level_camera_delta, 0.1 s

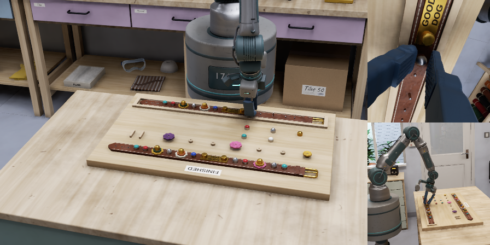R 190 838 1477, 9 95 29, 26 -31 92, 17. Camera 888, -2 51 86, 100 3 0

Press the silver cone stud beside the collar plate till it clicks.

R499488495492499502500
